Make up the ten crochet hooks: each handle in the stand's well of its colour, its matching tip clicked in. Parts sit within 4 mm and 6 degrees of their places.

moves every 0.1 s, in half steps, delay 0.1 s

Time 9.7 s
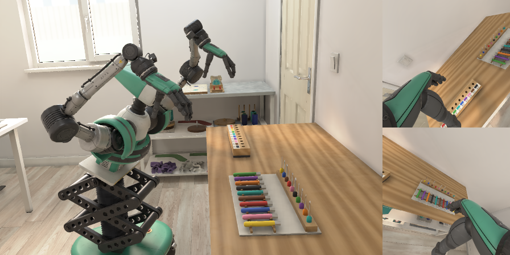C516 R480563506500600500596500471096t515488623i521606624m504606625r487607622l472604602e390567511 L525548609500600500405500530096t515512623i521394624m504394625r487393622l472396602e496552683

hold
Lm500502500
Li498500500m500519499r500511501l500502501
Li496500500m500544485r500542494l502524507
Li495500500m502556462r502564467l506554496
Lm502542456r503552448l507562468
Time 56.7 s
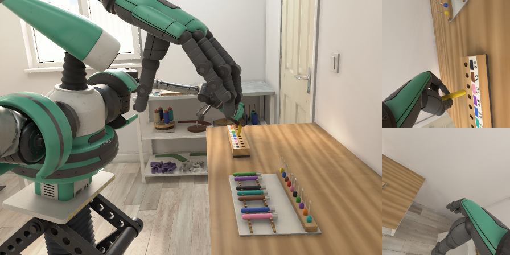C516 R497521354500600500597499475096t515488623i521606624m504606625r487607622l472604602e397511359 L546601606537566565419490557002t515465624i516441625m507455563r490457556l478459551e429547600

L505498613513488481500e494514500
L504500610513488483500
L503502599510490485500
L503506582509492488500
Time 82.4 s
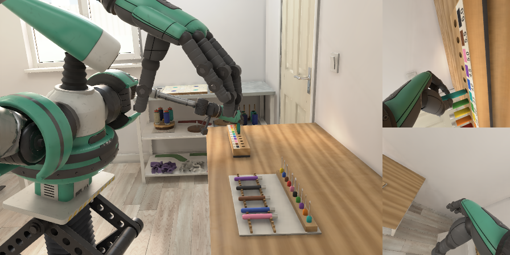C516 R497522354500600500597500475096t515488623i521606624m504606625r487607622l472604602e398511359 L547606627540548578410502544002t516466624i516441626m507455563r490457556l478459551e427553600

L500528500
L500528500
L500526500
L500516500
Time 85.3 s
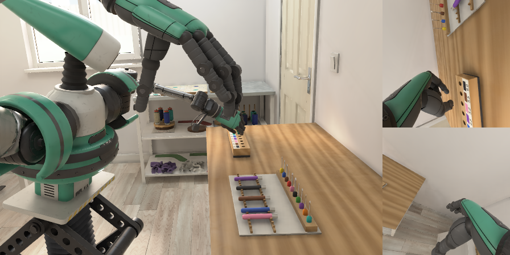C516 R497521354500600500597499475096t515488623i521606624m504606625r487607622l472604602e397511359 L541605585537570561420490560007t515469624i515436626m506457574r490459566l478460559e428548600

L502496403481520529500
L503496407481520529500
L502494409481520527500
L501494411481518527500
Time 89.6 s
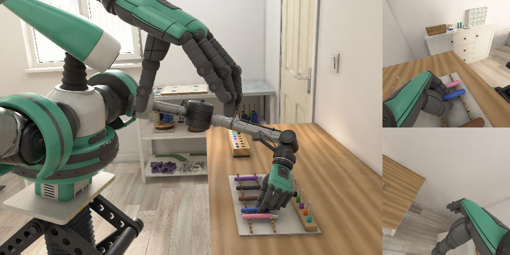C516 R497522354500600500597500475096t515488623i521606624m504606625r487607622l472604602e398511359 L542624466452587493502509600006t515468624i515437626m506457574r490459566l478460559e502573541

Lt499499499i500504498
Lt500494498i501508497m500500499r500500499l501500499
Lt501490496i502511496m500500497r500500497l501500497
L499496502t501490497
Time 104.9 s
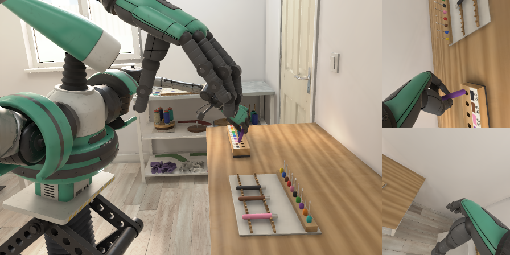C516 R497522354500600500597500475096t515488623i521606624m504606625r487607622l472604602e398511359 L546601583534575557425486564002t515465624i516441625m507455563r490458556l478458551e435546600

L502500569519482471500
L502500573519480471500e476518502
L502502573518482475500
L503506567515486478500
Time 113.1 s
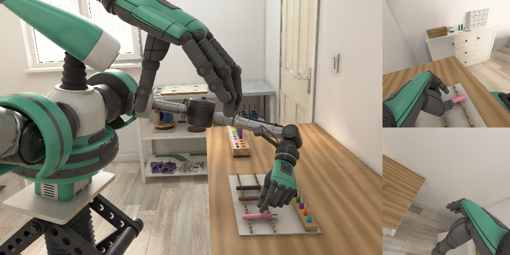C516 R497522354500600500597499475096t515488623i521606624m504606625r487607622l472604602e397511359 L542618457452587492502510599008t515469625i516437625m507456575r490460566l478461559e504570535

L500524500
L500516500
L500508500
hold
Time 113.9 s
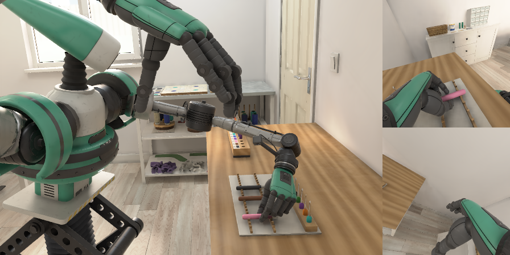C516 R497522354500600500597500475096t515488623i521606624m504606625r487607622l472604602e398511359 L542624457452588492501509600008t515469625i516437625m507456575r490460566l478461559e503573535

Lt500494499i500504500
hold
Li500504500
Lt500499500i500501500
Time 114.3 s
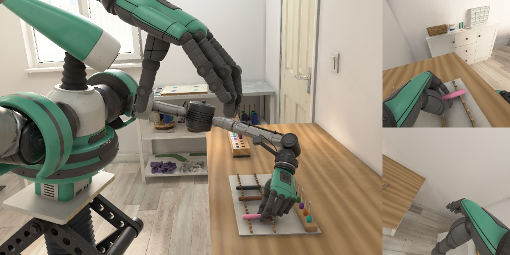C516 R497522354500600500597500475096t515488623i521606624m504606625r487607622l472604602e398511359 L542624457452588492501509600003t515466624i515439625m507456575r490460566l478461559e503573535

Lt500495498i501505498m500500498r500500499l501500499
Lt500491497i501509497m500500497r500500497l501499497
Li501508497
Li501508498m500500497r500500497
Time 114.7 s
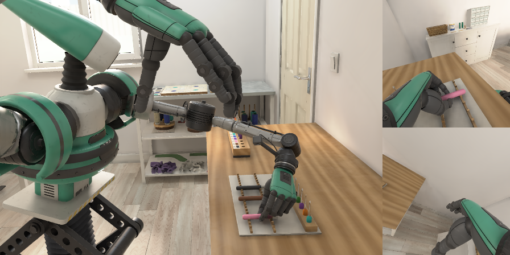C516 R497522354500600500597500475096t515488623i521606624m504606625r487607622l472604602e398511359 L542624457452588492501509600002t515465624i516440625m507456573r490460565l479461558e503573535

L500492500t501492498m500500497r500500497l501500498
L500484500m500500497l501500498
L499468502m500500497r500500497l500500498
L500454506m500500497r500499497l500500498
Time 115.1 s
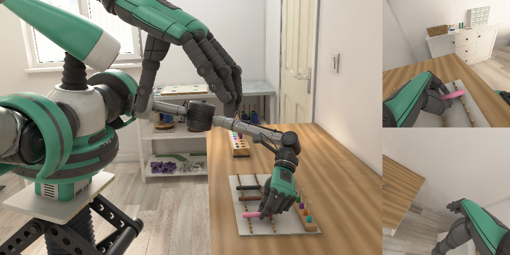C516 R497522354500600500597500475096t515488623i521606624m504606625r487607622l472604602e398511359 L542623457452588492501509600001t515465624i516440625m507456570r490460561l479460555e503572535

L501440522502496494500e503466544
L499436542507492488500m500500497r500499497l500499498
L499442570513488483500
L501450590514486480500
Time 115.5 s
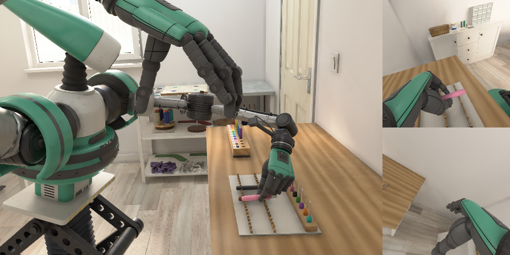C516 R497522353500600500597500475096t515488623i521606624m504606625r487607622l472604602e398511359 L542612462457590493499507600001t515465624i516440625m507456566r490459558l479460553e503566544

L501464601515482476500m500499497r500499499l500499499
L499476604518482475500e454464596
L501484601519482473500
L500490596519482473500r500499499
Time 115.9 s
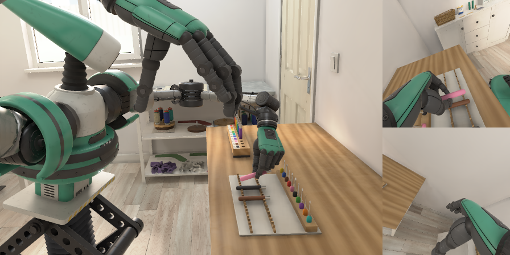C516 R497521354500600500597499475096t515488623i521606624m504606625r487607622l472604602e398511359 L543604485476597501485495599002t515465624i516440625m507455563r490458557l478459552e496559565

L498496591518482475500
L499496589518482475500
L499496587521480474500
L500496585521480474500
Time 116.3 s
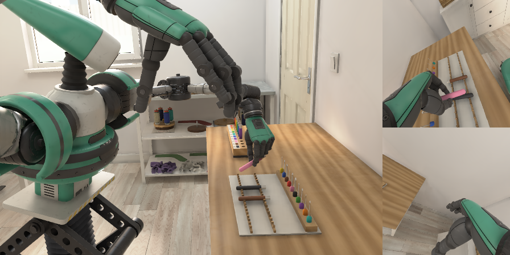C516 R497522354500600500597500475096t515488623i521606624m504606625r487607622l472604602e398511359 L543603502492599510472488595002t515465624i516440625m507455563r490458556l478458551e484555580

L499498583519482473500
L500498581519482473500
L500498581519482473500
L500498581519482473500
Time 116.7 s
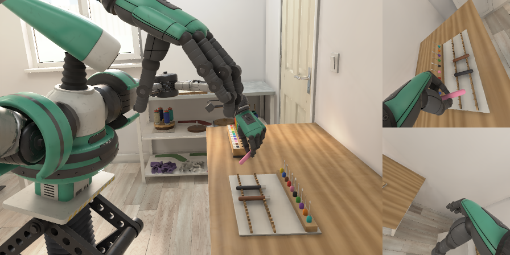C516 R497522354500600500597500475096t515488623i521606624m504606625r487607622l472604602e398511359 L544602523511596526453482587002t515465624i516440625m507455563r490458556l478458551e471553590

L500500581521480474500
L500500581521480474500
L502498582519482473500
L501500584518482475500
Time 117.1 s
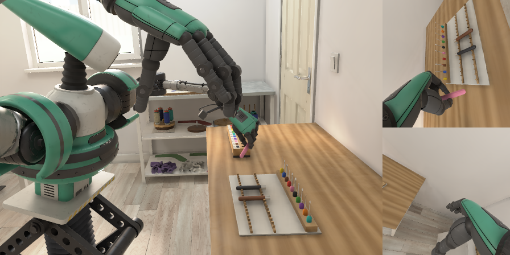C516 R497522354500600500597500475096t515488623i521606624m504606625r487607622l472604602e398511359 L544602541525587541438482576002t515465624i516440625m507455563r490458556l478458551e458552596

L500500585519480473500e444500518
L501500588519480473500
L503500591519482473500
L502502597519482473500
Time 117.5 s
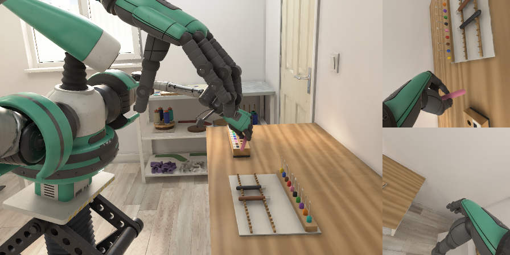C516 R497522354500600500597500475096t515488623i521606624m504606625r487607622l472604602e398511359 L545601560534575556425486564002t515465624i516440625m507455563r490458556l478458551e446551599

L503500601519482473500
L502500603518482475500e456498503
L504500604517482477500e461504502
L505500602517484478500e468506501
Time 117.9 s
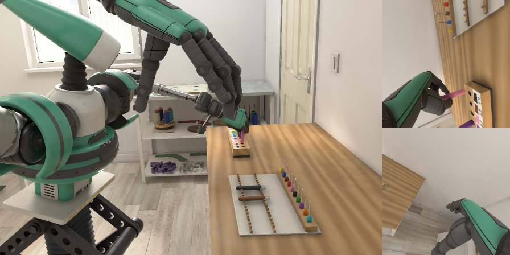C516 R497521354500600500597499475096t515488623i521606624m504606625r487607622l472604602e398511359 L546601582539560570415494552002t515465624i516440625m507455563r490458556l478458551e436550600

L504506587513488483500
L503510567509492488500
L502514541505496493500
L499516521
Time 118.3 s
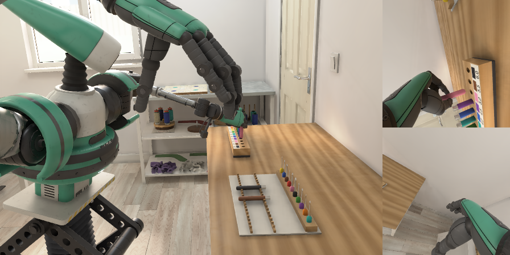C516 R497521354500600500597500475096t515488623i521606624m504606625r487607622l472604602e398512359 L546602599539550578411499545002t515465624i516440625m507455563r490458556l478458551e431551600

L500514506
L499510502
L500504500
hold
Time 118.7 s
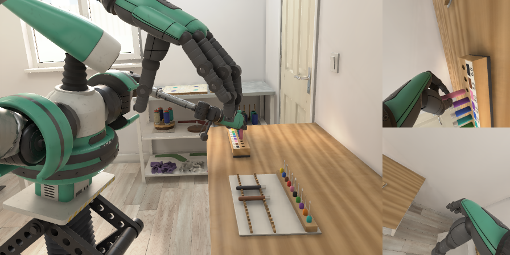C516 R497522354500600500597500475096t515488623i521606624m504606625r487607622l472604602e398512359 L546605601539549578411500545002t515465624i516440625m507455563r490458556l478458551e431551600

hold
L500502500501498498500
L501506498500498496500
L501512498
L500516500
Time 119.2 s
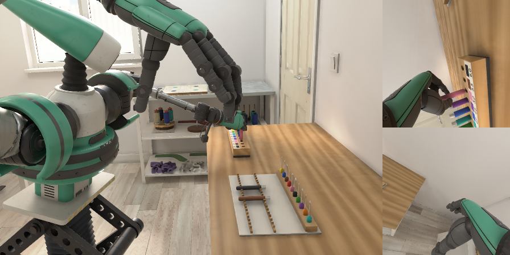C516 R497522354500600500597500475096t515488623i521606624m504606625r487607622l472604602e398512359 L546606601539549578410501544002t515465624i516440625m507455563r490458556l478458551e431551600

L500524500
L500528500
L500530500
L498526499
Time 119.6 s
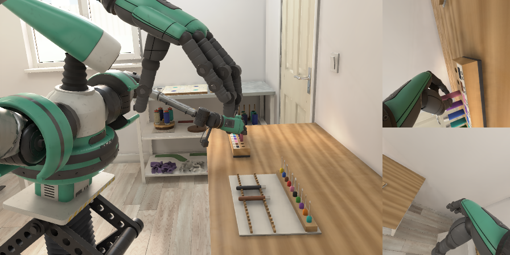C516 R497522354500600500597500475096t515488623i521606624m504606625r487607622l472604602e398512359 L546611601539549578410502544002t515465624i516440625m507455563r490458556l478458551e433552600

L498516499
hold
hold
hold
Lt501496499i501504499
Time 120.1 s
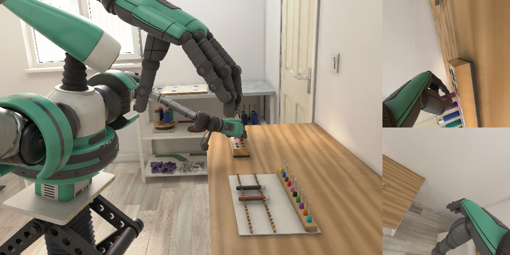C516 R497522354500600500597500475096t515488623i521606624m504606625r487607622l472604602e398512359 L546614601539549578410502544002t515465624i516440625m507455563r490458556l478458551e435552600

Lt499500500i500501500
Lt500501500i500499500
L500500500t500502500i500498500
Lt500502500i499498500
hold
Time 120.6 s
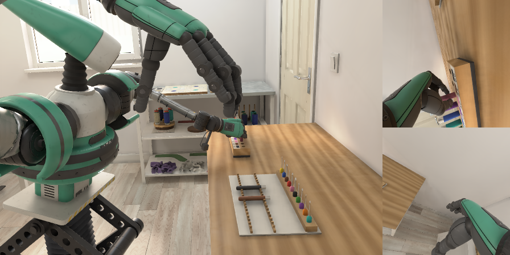C516 R497522354500600500597500475096t515488623i521606624m504606625r487607622l472604602e398512359 L546614601539549578410502544004t515466624i516439626m507455563r490458556l478458551e435552600

Lt500502500i500499500m500500502r500501502l500500501
Lt500502500m500501505r500501504
Lm500503506l501502505
Lm499500505r500501506l500501503
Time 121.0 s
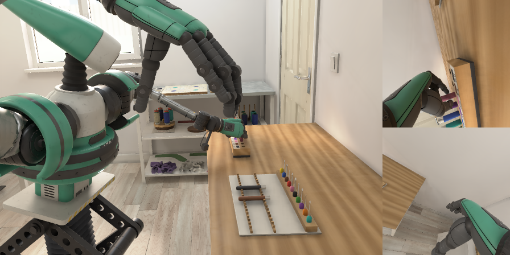C516 R497522354500600500597500475096t515488623i521606624m504606625r487607622l472604602e398512359 L546614601539549578410502544007t515469624i515437626m507456566r490459559l478459552e435552600

L498496495m499499504l501503504
L492490486m500499504r500501505l501502503
L486482469m500500502r500500502l501501503
L478472451499500502500m500500502r500500502
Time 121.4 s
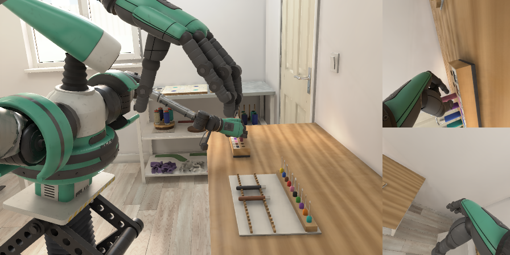C516 R497522354500600500597500475096t515488623i521606624m504606625r487607622l472604602e398512359 L545613599539549578410502544008t515469624i516437626m506456571r490460564l479462557e434552600

L477468430495506509500m500500502e487500500
L481472414489512517500l500500501
L487478408485518524500
L493486410481520529500m500500501
